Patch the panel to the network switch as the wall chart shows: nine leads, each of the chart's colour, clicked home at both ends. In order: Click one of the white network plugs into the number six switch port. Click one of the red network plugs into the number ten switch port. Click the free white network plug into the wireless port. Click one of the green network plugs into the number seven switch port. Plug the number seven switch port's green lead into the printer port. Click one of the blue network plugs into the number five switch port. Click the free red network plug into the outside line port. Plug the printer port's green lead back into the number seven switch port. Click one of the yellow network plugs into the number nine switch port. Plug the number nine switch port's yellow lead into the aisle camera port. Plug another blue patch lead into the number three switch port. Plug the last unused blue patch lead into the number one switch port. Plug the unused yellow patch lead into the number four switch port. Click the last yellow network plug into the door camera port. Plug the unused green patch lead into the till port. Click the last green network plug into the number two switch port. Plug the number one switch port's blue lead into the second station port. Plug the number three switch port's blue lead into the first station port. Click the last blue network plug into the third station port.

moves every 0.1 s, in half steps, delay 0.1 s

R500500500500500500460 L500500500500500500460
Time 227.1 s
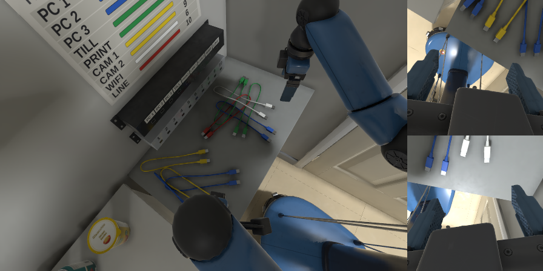C563 R549622349500600500521500598094e585587282 L491621250500600500521500598094e543580193

R493494487501498504460 L501496485502502500460
R481488471504494507460 L501492465506504501460
R468480446507490513500 L500486436511506502460
R457472424509486521460 L501480412515508505460
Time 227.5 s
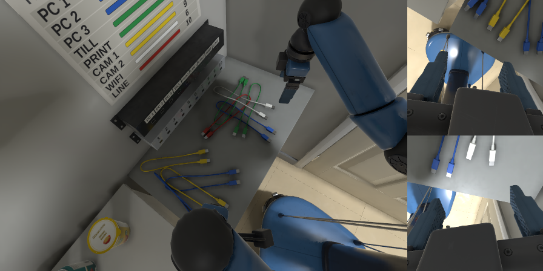C563 R546620345496600502518499598083e586587280 L491620246500600503523497597064e545581190

R447466409506484525460 L501478393516510507471
R444464402504484528467 L501476385517510511500
R439464399503482530500 L499476385515512513500
R439462399501482531500 L500476387514512517500
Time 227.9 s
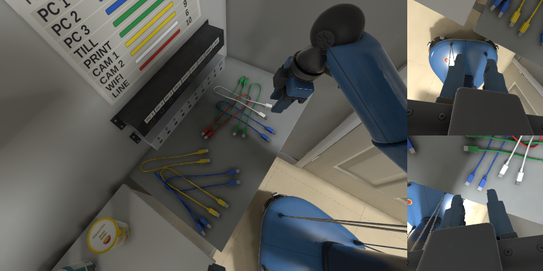C563 R534613324477597505507496600029e594588268 L491615222494598516531486594028e555587175

R442464402498482529500 L497474386511510520500
R445466406494482528500 L497474384507510523500
R451470419493484524500 L497476382503510524500
R464476438494488518500 L495476382502510526500
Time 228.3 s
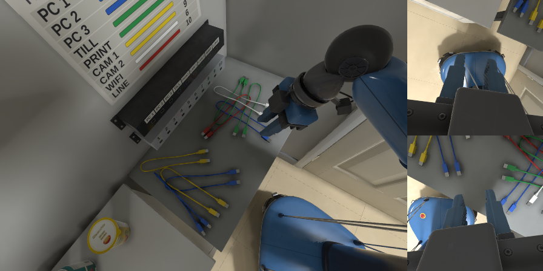C563 R522605303458591499494498600029e604587261 L491609197480595525541484590028e570588165

R477486462496494511500 L493476385498508527500
R491494486 L496476388495506526500
R498498498498498502500 L495480405493506524500
L497484429494504518500
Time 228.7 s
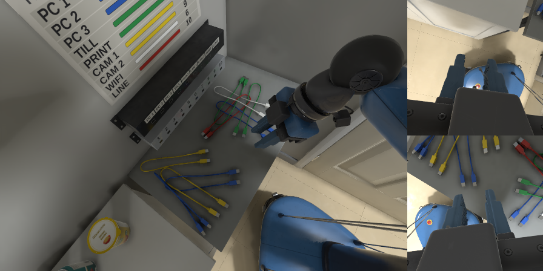C563 R518602297452588496490500600029e607586261 L490604172464589527549494587028e581587166

L496492456494502511500
hold
L499500496
hold
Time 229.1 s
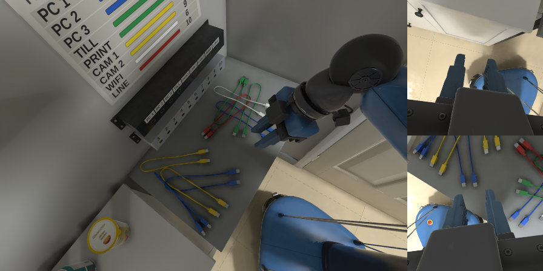C563 R518602297452587495490500599029e607586261 L490602165458587525551500586028e583587169

hold
B502496495
B505486483
B510473467
B514460453
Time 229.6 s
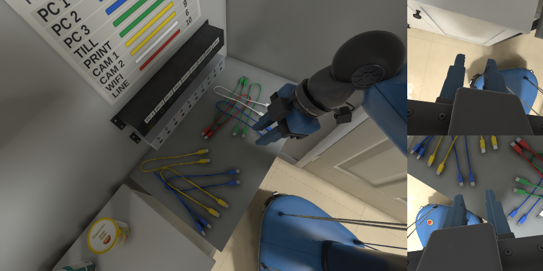C563 R521602302451587497493499600029e608586266 L488603171459587527554499584028e580587176

B517451442
B519445435
B519444432
B518447435
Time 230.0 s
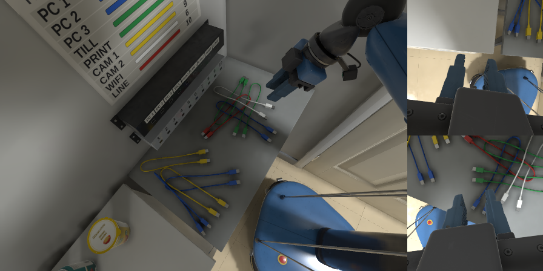C563 R533603335452587504509500600029e614586282 L480603211464588532566500575028e573587197

B515454443
B512463454
B509475468
L498500492 B505489485
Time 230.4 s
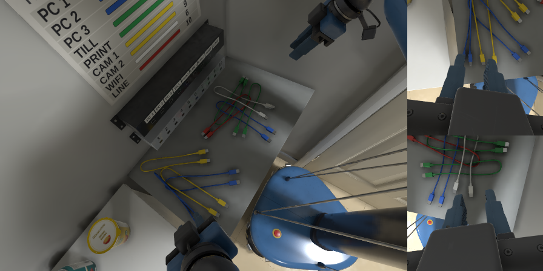C563 R554603367453587512526501597029e624586301 L480602254470588537578500563028e569587224

hold
hold
hold
hold
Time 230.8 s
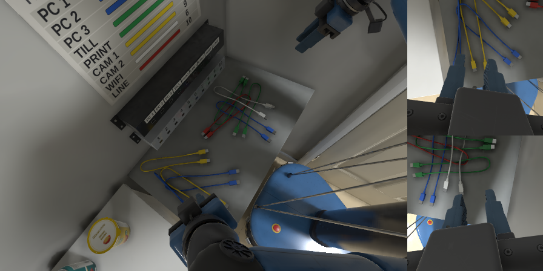C563 R557602370453587514528500596029e625586303 L480603259471587539580500560028e568587228

hold
hold
hold
hold
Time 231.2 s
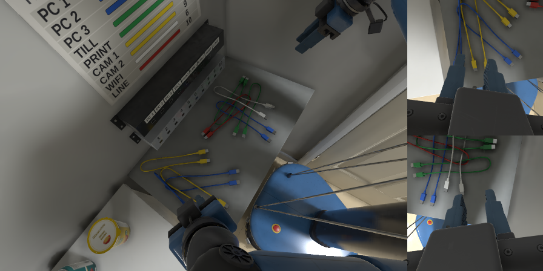C563 R557602371453587514529500596029e625586303 L480602259471587538580500560028e568587228

hold
R492506490501488496500
R482516485503476493500
R473526479504462489500
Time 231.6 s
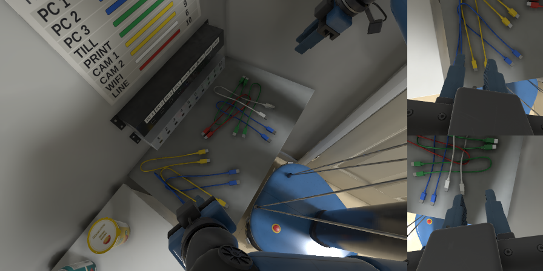C563 R556603369454588512522499597029e625587305 L480602259471587539580500560028e568587228

R467530472505452487500
R462534467507444484500
R462536465507440484500
R462536465505438487500
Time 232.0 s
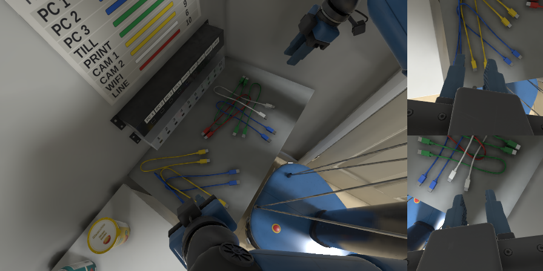C563 R550610364460592501490494599029e623587310 L480602259471588538580500560028e568587228

R462536467505438487500
R465536471505438487500
R468536474504438489500
R468536476502438489500
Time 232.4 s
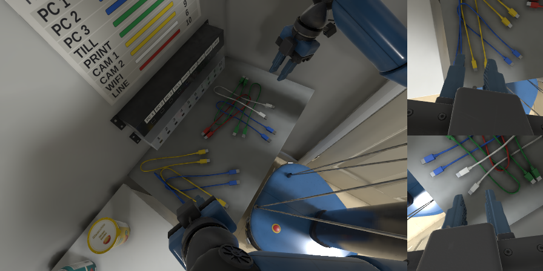C563 R541618356473596489445494583029e617588317 L480602259471587539580500560028e568587228

R471536478500436490500
R473534481500438492500
R474534483498438492500
R477534489496438493500
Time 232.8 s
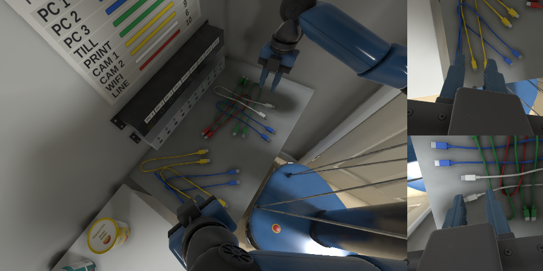C563 R535626352488597481412499548029e608588322 L480602259471587538580500560028e568587228

R480534492494438493500
R483534498492436493500
R486534501491436496500
R489534505489438496500
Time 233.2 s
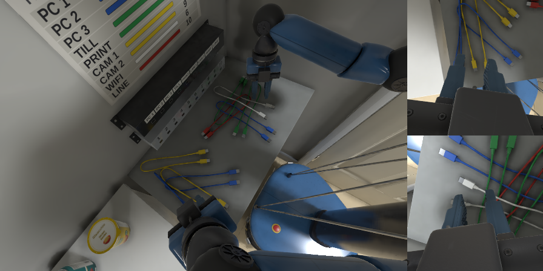C563 R530634350505597475400505501029e598586327 L480602259471587538580500560028e568587228

R493534508485440495500
R498534509481440496500
R500536508478442495500
R505536505476446493500
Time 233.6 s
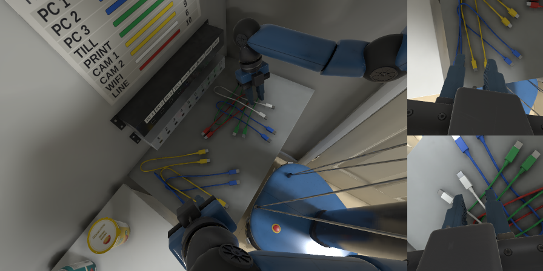C563 R529643351524592468413505450029e584581334 L480602259471587539580500560028e568587228

R511536502476452493500
R516532499479466490500
R519524494485480489500
R513512495492492493500
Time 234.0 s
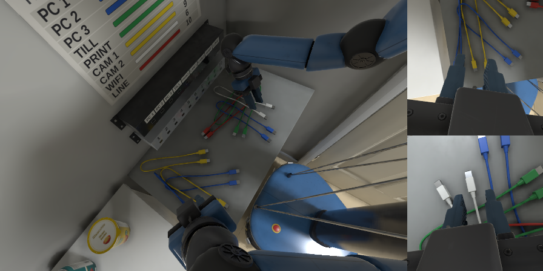C563 R531650351541583463433500426029e574576339 L480602259471587538580500560028e568587228

R506502499498498498500
hold
hold
R505510497
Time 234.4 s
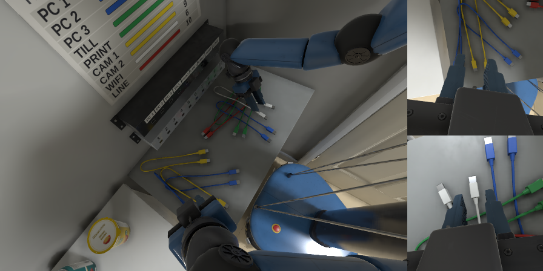C563 R533651351543582462435500424029e574576339 L480602259471587539580500560028e568587228

R510522492500502498500
R514532491
R514536491
R511532494
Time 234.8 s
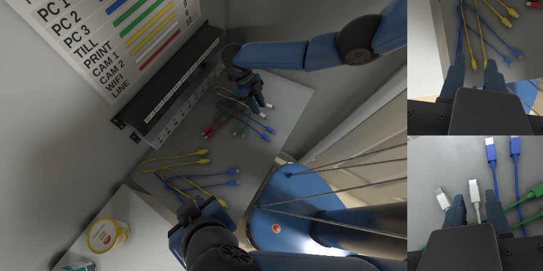C563 R535656350544581462434500425029e574576339 L480602259471587539580500560028e568587228

R505524497
R502514498
hold
hold
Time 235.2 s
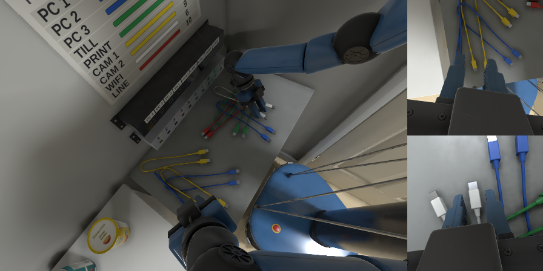C563 R536661348544581462434500425029e573575339 L480602259471587539580500560028e568587228

R502498500500500500471
hold
R500500500
hold
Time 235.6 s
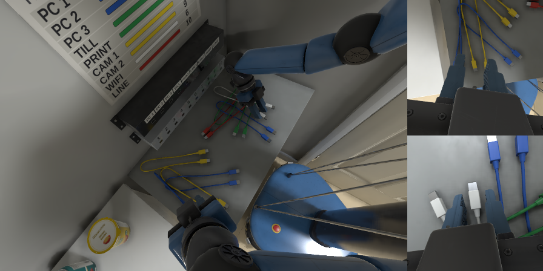C563 R536661348544581462434500425027e573575339 L480602259471587539580500560028e568587228

hold
hold
hold
hold
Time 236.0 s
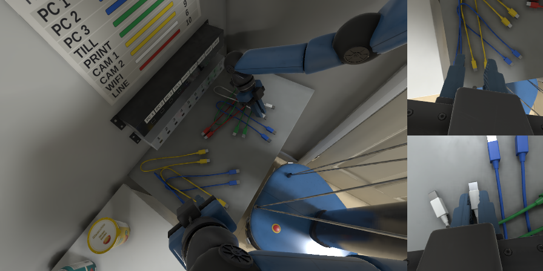C563 R536661348544581462434500425013e573575339 L480602259471587539580500560028e568587228

R500488500
R500476500502502502500
R498466500506502507500
R496460499510506510500
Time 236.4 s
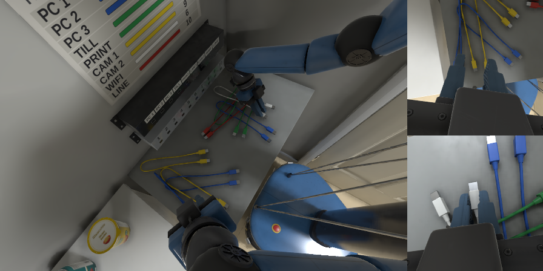C563 R536659349543582462434500425013e575577338 L480602259471588539580500560028e568587228

R489464498522522507500
R483472498533540503500
R477478499539550502500
R473484498539554500500
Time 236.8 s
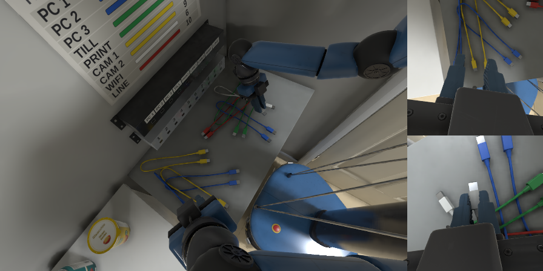C563 R534651348533590470422508438013e585582332 L480602259471587539580500560028e568587228

R473488498535556501500
R473488498534556505500
R475488497532556507500
R475488497531558510500
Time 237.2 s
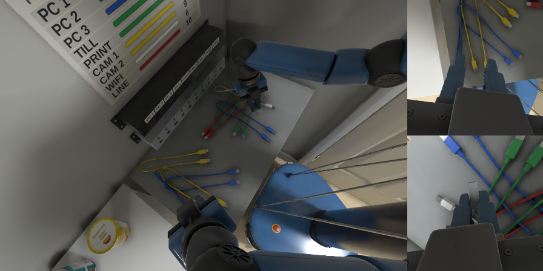C563 R528648348522597486404519479013e589584328 L480602259471588539580500560028e568587228

R473488498527560510500
R473490498525560513500
R471490498524560517500
R472488496521560520500
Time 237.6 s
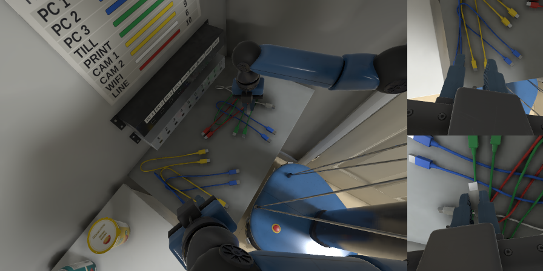C563 R522646347510599500404510526013e592585325 L480602259471587539580500560028e568587228

R472488496519560520500
R472488496515560523500
R472488496514560528500
R471488498510558528500
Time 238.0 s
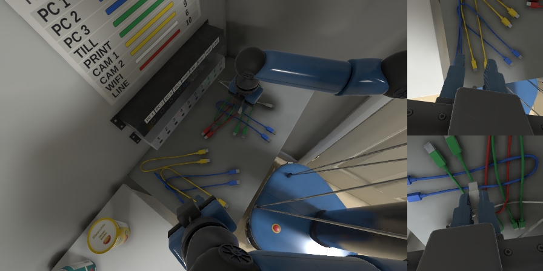C563 R515643347497599513426489566013e595586322 L480602259471587539580500560028e568587228

R471488496507558531500
R471488496505558534500
R471488496502556536500
R469488497500554537500
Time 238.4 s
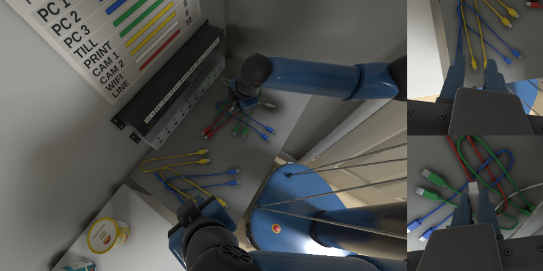C563 R509641346482596524466472590013e599587321 L480602259471587539580500560028e568587228

R467488497496554538500
R467488497493552541500
R467488497489550543500
R467488499485550544500
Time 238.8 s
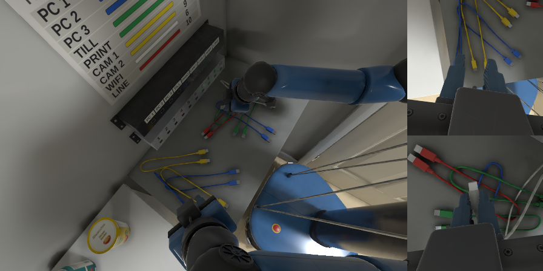C563 R502638345467589532513471595013e601587319 L480602259471587539580500560028e568587228

R463488500483546545500
R458490503483542543500
R450500517486528530500
R445510530493514514500
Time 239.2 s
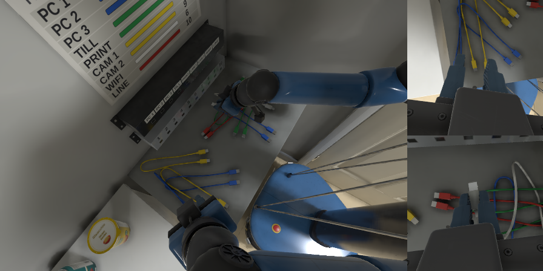C563 R492636346450578536554496584013e600587319 L480602259471587539580500560028e568587228

R452510531497506505500
R466506524
R484502512
R497500503
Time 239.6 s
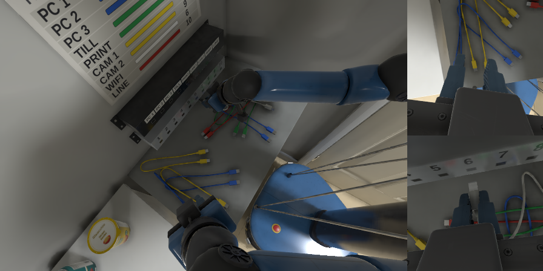C563 R483638351448577537558500581013e593585321 L480602259471588538580500560028e568587228

hold
hold
hold
hold
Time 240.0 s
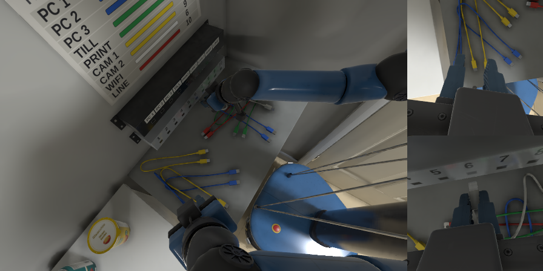C563 R483638352448577537558500582013e592585321 L480602259471587539580500560028e568587228

R498500502
R493500506
R488500511498498500500
R488500511
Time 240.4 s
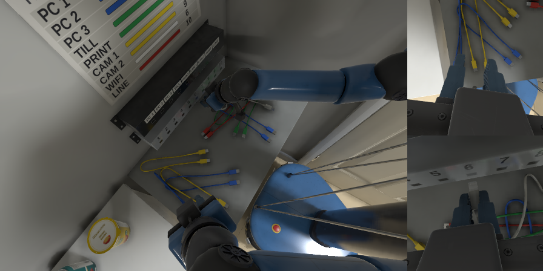C563 R482638352448577537558500582013e591585321 L480602259471587539580500560028e568587228

R488498509
R486500509
R486500509
hold
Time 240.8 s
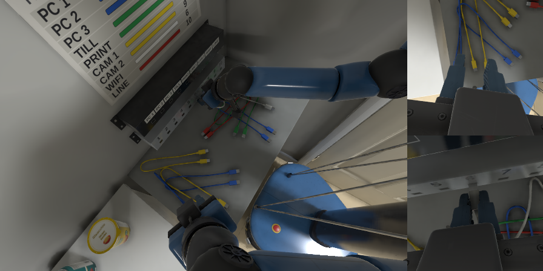C563 R479638354448578536557501582013e588584322 L480602259471587539580500560028e568587228

R493500506
hold
hold
R489500506
R486500511
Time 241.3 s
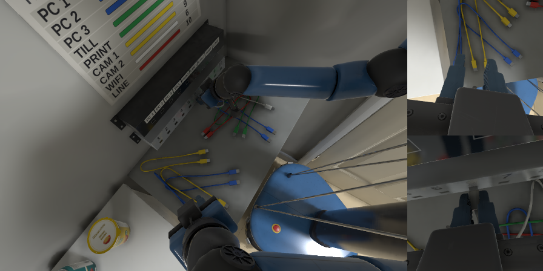C563 R478638355448578535557501582013e587584322 L480602259471587539580500560028e568587228

R482500512
R481500514
hold
hold
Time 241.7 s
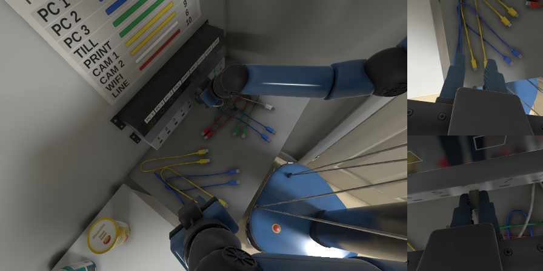C563 R477638356449578535557501582013e585583323 L481602259470587539580500560028e568587228

hold
R493500506
R498500500
R502500500502500502500
R502500498
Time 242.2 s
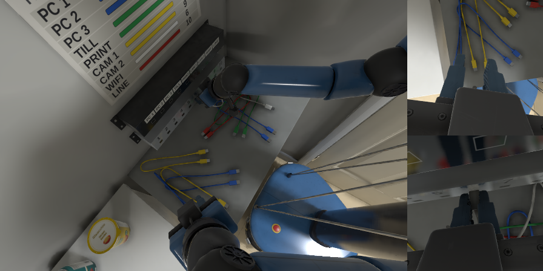C563 R477638356448578536557501582013e586583323 L480602259471587539580500560028e568587228

hold
hold
R502500500500500500515
hold
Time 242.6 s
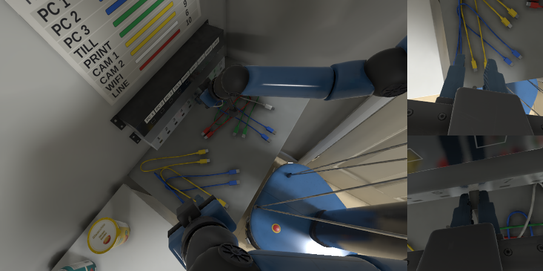C563 R477638356448577536557500582013e586583323 L480602259471587539580500560028e568587228

hold
hold
R502498500
hold
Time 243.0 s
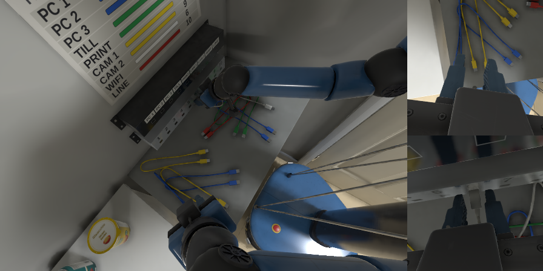C563 R477638355448577536557500582028e587583322 L480602259471587539580500560028e568587228

R505492497
R512482491
R521468483500498498500
R532454479499496496500
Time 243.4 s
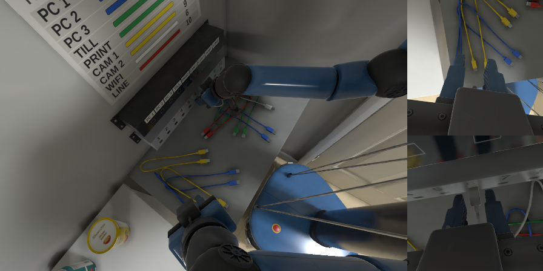C563 R480635354448577536557500582028e590585322 L480602259471588539580500560028e568587228

R541460481495486489500
R543478491491468477500
R541492501488454474500
R540500506487446476500
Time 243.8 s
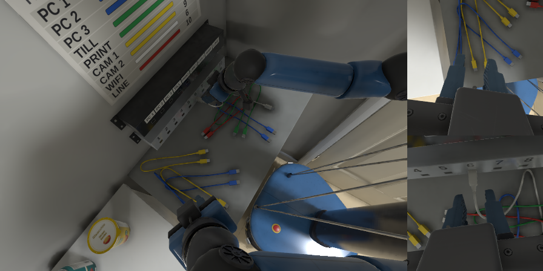C563 R487629351451583527546498589028e594586322 L480602259471587539580500560028e568587228

R536504504484440483500
R532504505482438494500
R532504505483440506500
R530504506485442516500
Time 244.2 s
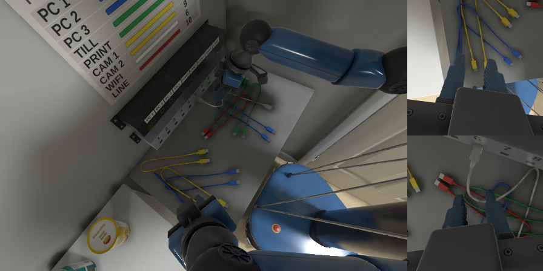C563 R495629352456590497504506600028e595586326 L480602259471587539580500560028e568587228

R526506505489444523500
R521506502490446529500
R516510499494450536500
R507514496497454542500
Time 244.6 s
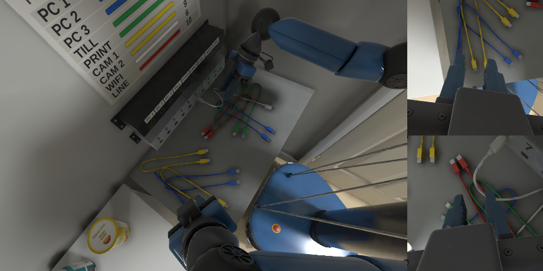C563 R501630353450580468461512591028e598586329 L480602259471587539580500560028e568587228

R488530482498466537500
R459554462499482523500
R442568449500492510500
R435568449
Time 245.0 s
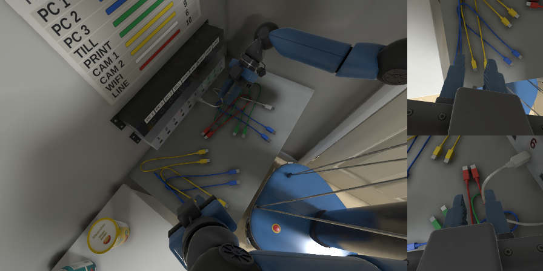C563 R498637348442565452437501578028e596585331 L480602259471587538580500560028e568587228

R445560457
R460546466
R475530479
hold
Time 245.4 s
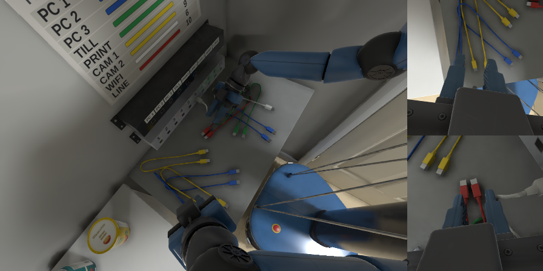C563 R486650339441564451436500577028e586582333 L480602259471587538580500560028e568587228

R498500498
hold
hold
R500502500502500498486
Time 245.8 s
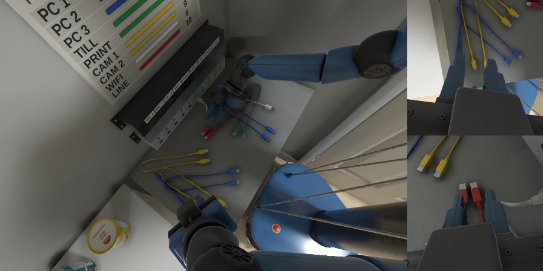C563 R485652338441565452437500577028e585582333 L480602259471587539580500560028e568587228

R498508500
R498512502503502497500
R500510502
R500506500
